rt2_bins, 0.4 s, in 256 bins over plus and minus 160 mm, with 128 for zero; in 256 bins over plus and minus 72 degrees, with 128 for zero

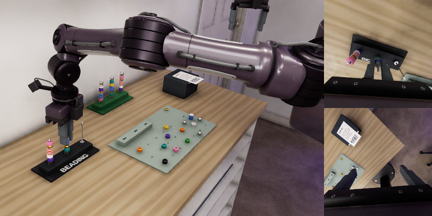R 556 -229 1209, 0 0 -100, -43 -90 0, 110. L 548 493 957, 0 0 -100, 53 -85 0, 15. Base. Camera -205 831 1509, 65 -59 -47, -62 -77 11

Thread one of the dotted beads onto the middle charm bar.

0 128 128 128 128 128 128 0 128 128 125 128 128 128 255 128 128 128
